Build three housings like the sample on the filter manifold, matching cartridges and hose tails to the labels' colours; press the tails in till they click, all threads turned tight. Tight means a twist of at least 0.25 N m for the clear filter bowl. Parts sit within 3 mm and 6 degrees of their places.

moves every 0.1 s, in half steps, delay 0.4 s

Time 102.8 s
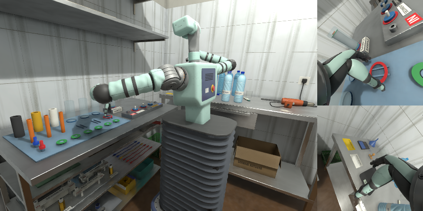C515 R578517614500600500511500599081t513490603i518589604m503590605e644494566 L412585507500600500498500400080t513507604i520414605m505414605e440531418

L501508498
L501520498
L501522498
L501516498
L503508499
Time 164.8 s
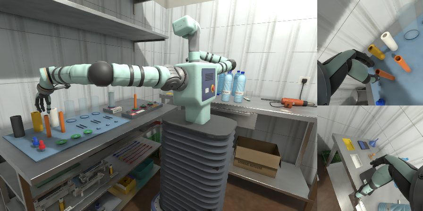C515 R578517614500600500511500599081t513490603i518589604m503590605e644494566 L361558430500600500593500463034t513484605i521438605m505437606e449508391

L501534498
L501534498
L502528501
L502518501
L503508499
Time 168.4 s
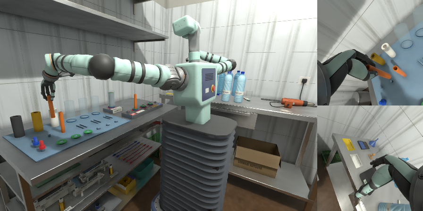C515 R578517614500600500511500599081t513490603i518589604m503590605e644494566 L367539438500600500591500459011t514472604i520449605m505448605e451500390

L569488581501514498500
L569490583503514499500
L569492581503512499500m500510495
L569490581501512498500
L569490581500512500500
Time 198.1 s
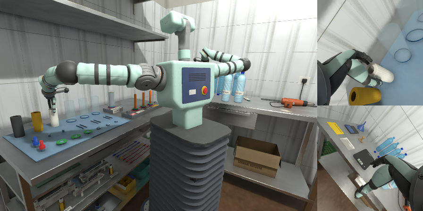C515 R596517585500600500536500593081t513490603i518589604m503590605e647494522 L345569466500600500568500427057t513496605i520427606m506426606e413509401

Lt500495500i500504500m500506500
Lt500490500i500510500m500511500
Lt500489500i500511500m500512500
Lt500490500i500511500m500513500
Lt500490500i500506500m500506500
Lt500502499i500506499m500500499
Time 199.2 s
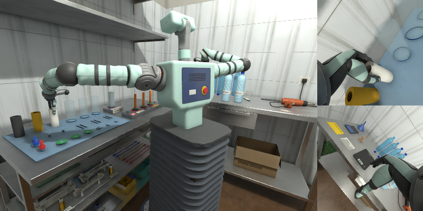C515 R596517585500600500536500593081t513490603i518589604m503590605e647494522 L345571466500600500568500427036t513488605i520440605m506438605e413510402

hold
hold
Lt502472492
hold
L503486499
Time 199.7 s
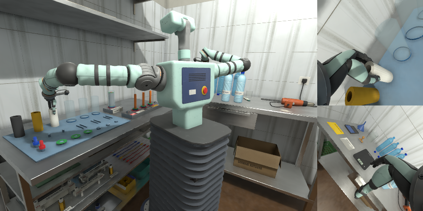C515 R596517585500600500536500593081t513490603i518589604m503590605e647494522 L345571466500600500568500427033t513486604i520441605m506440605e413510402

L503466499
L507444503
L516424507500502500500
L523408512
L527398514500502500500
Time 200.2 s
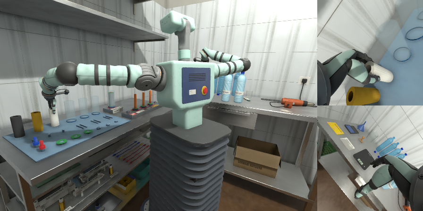C515 R595517585500600500536500593081t513490603i518589604m503590605e647494522 L345568466500600500569500427033t513486604i521441605m506440605e413508401

L528398517500504500500
L531404520501504498500
L541422527501504498500
L555442535500506500500
L567460542500508500500
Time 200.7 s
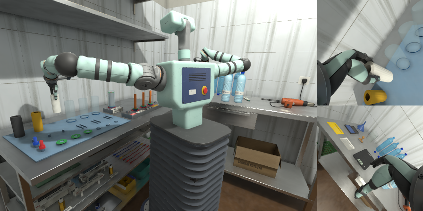C515 R596517585500600500536500593081t513490603i518589604m503590605e647494522 L350544470499600500567500426033t513486604i521441605m506440605e415499399

L580474551500510500500
L587482556501510498500t504472492
L589484556501510498500
L589486556501510498500
L589486556501510498500
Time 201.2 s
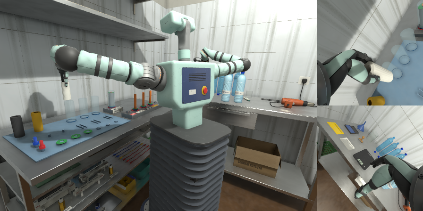C515 R596517585500600500536500593081t513490603i518589604m503590605e647494522 L366530481499600499562500422033t513486604i521441605m506440605e416494399

L589486556501510498500
L589486556500510500500
L589486556500510500500e485500548
L588484558501510498500
L588484558501510498500
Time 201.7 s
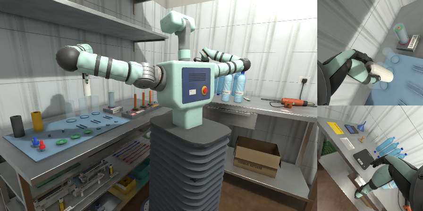C515 R596517585500600500536500593081t513490603i518589604m503590605e647494522 L390527497500600500555500416033t514486604i521441605m506440605e414495405

L589484556501510498500
L588486554503510499500
L588486554503510499500
L589484556500512500500
L587484556500512500500
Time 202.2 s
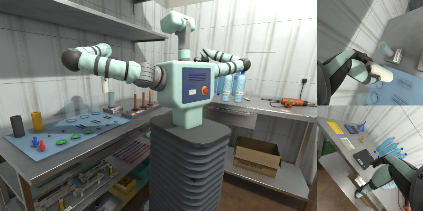C515 R596517585500600500536500593081t513490603i518589604m503590605e647494522 L414524513500600499547499412033t514486604i521441605m506440605e410496421

L587486556501510498500t501472492m498514496
L587486556501510498500
L584486552500510500500
L576492546502508501500
L559500535503506499500
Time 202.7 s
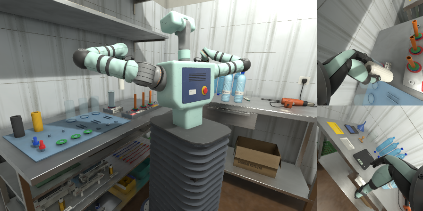C515 R596517586500600500536500593081t513490603i518589604m503590605e647494522 L438520529500600500538500408033t514486604i521441605m506440605e411493444

L537510521
L516512507501502498500
L504506500
hold
hold
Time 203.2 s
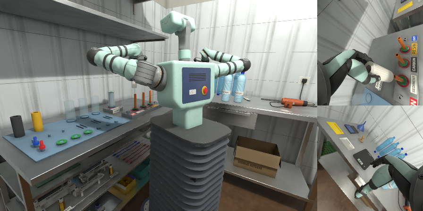C515 R596518586500600500536500593081t513490603i518589604m503590605e647494522 L456520541500600500532500405033t514486604i521441605m505440606e417491461

hold
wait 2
L496498494
hold
hold
L500496496t500472492m500514495
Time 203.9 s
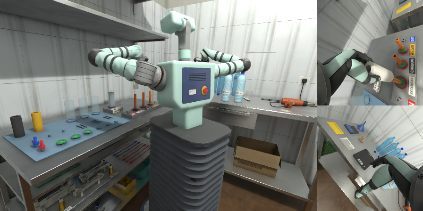C515 R596517586500600500536500593081t513490603i518589604m503590605e647494522 L457521542500600500531500405033t514486604i521441605m505440606e417491462

hold
L501498498
L501512498499500502500
L500526496500500504500
L499530497500500504500
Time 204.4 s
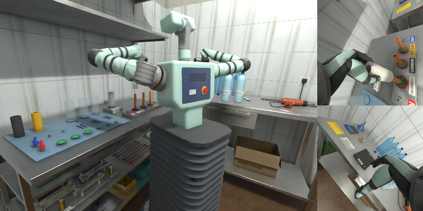C515 R596517586500600500536500593081t513490603i518589604m503590605e647494522 L456522541500600500531500405033t513486604i521441605m505440606e417491461

L499528497498500504500
L500516496
hold
hold
L499506497
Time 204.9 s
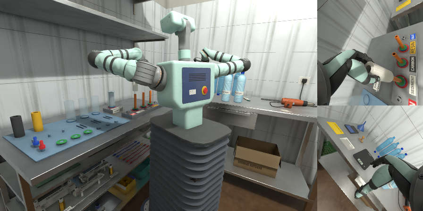C515 R596517586500600500536500593081t513490603i518589604m503590605e647494522 L456527541498600499531500405033t512486604i521441605m505440606e417495462

L499516497
L501516498
L501510498
hold
L500498496
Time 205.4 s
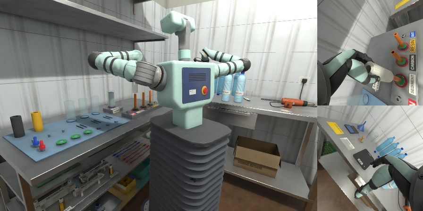C515 R596517586500600500536500593081t513490603i518589604m503590605e647494522 L456530541497600499531500405033t512486604i521441605m505440606e417496462

hold
hold
L499516497t503472492i497514496
L499536497
L499550497e497542503
L499556497
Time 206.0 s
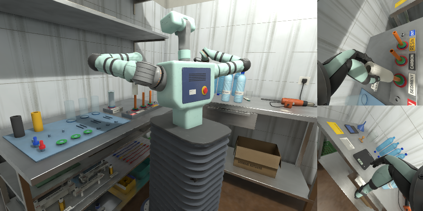C515 R596517586500600500536500593081t513490603i518589604m503590605e647494522 L456533541497600499531500405033t512486604i521441605m505440606e416497462

L500560496
L502560496
L502558496
L499554497
L499542497
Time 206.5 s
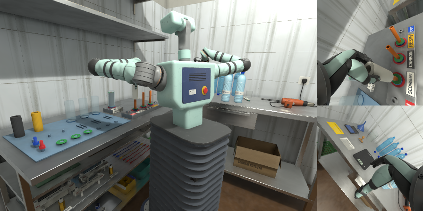C515 R596517586500600500536500593081t513490603i518589604m503590605e647494522 L456545541497600499531500405033t513486604i519441605m505440606e416507463

L500526496
L502512496
hold
hold
L499496497
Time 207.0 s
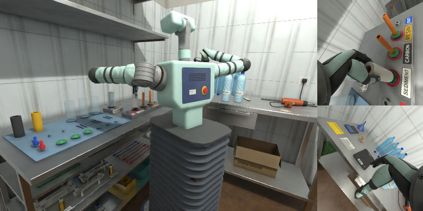C515 R596517586500600500536500593081t513490603i518589604m503590605e647494522 L456560541497600499531500405033t513486604i519441605m505440606e416516462

Lt501478495i500510498m500510497
Lt500492499i500503499m500504499
L499496497500502500500t500501500i500499500m500499500
Lt500501500i499499500m500499500
L499496497500498500500t500501500i499498500m500498500
Lt500502500i500498500m500498500
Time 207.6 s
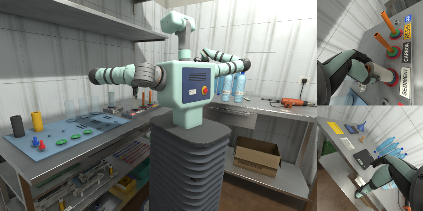C515 R596517586500600500536500593081t513490603i518589604m503590605e647494522 L456561541497600499531500405033t513486604i519441605m505440606e416516462

L502498496500502500500t500505500i500494500m500493500
L502498496500502500500t500508499i501489500m500489499
L499494497t500506500
L499476497500498500500
L499458497t500501500
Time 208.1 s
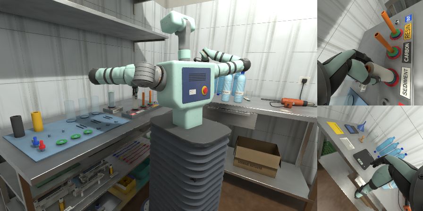C515 R596517586500600500536500593081t513490603i518589604m503590605e647494522 L456561541497600498531499405039t513489605i519438605m505437606e416516462

L500448496i500499500
L495444491
L478454480502496501500
L461470465500490500500
L439484449500486500500
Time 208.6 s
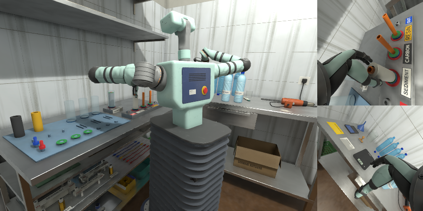C515 R596517586500600500536500593081t513490603i518589604m503590605e647494522 L456555541497600498532499405056t513496604i520427605m505426605e416511463

L423496436500484500500
L418502429500482500500
L418504429500482500500
L418504429500482500500
L418504429500480500500
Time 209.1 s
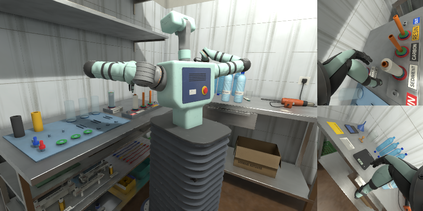C515 R596518586500600500536500593081t513490603i518589604m503590605e647494522 L446547533497600499539500408057t513495604i520427605m505426605e410506448

L418504429500480500500
L418504429500482500500
L416504428500482500500
L417504431500480500500
L417504431500480500500
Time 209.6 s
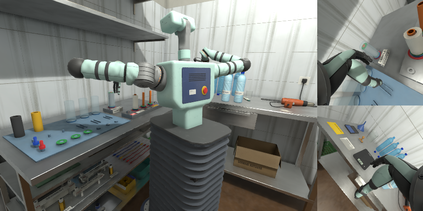C515 R596517585500600500536500593081t513490603i518589604m503590605e647494522 L423549514498600499555500416057t513495604i520427605m505426605e409503422

L418504429500482500500
L419504430500482500500
L419504430499480502500
L418504429499480502500
L418502429500482500500
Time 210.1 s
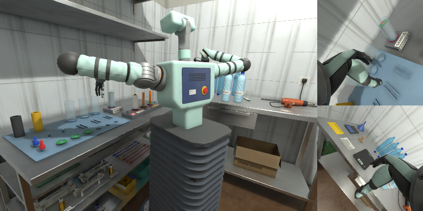C515 R596517585500600500536500593081t513490603i518589604m503590605e647494522 L400551494499600499569500427057t513495604i520427605m505426605e414497402

L419502431500482500500
L419504431500480500500
L418504429500480500500
L418504429499482502500
L419504430499482502500
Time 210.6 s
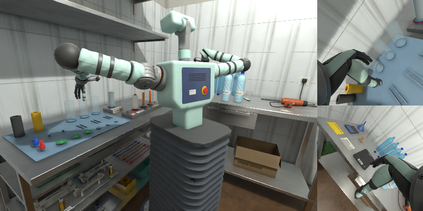C515 R596517585500600500536500593081t513490603i518589604m503590605e647494522 L377552475499600499580500441057t513495604i520427605m505426605e420492392

L419504430500480500500
L419504430502480501500
L419504431501482503500
L419504431499482502500
L421504432499482502500
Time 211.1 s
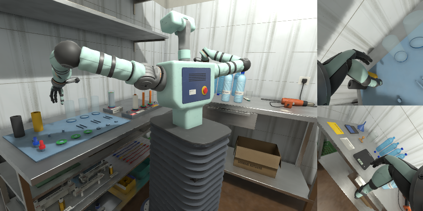C515 R596517585500600500536500593081t513490603i518589604m503590605e647494522 L354554456500600499590499456057t513495604i520427605m505426605e421492391

L425506437500482500500
L434510442500484500500
L454518460499488502500
L475520478
L491512492499496502500
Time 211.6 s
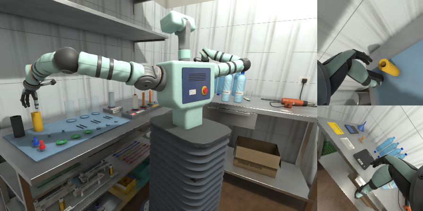C515 R596517585500600500536500593081t513490603i518589604m503590605e647494522 L332556437500600500596500472057t513495604i520427605m505426605e417500396

hold
hold
hold
hold
hold
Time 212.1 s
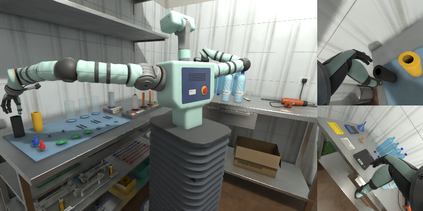C515 R595517585500600500536500593081t513490603i518589604m503590605e647494522 L322561429500600500598500480057t513495604i520427605m505426605e414505400

L504496502
hold
L504496502
hold
hold
hold
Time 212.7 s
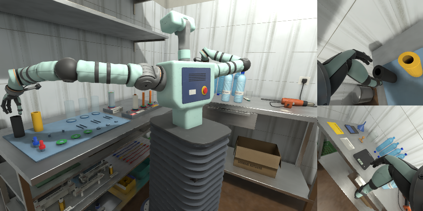C515 R595517585500600500536500593081t513490603i518589604m503590605e647494522 L323561430500600500598500480057t513495604i520427605m505426605e414505400

Re501500498 L503512499e498500505
L503526499
L502532501
L503534499
L501528498
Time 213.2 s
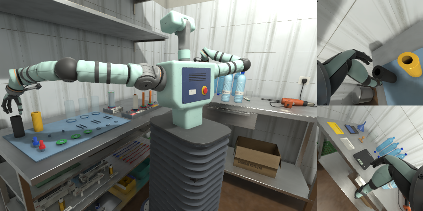C515 R596517585500600500536500593081t513490603i518589604m503590605e647494522 L323562430500600500598500480057t513495604i520427605m505426605e414505401

L501518498
L503506499
hold
L503496499
hold
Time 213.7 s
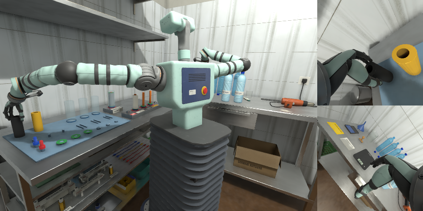C515 R595517585500600500536500593081t513490603i518589604m503590605e647494522 L323571430500600500598500480057t513495604i520427605m505426605e413509402

Lt500496500i500503500m500503500
Lt500491500i500508500m500508500
Lt500487500i500512500m500512500
Lt500488500i500512500m500512500
Lt500489500i500510500m500511500
Lt500501500i500501500m500500499
Lt501490498i500504499m500503498
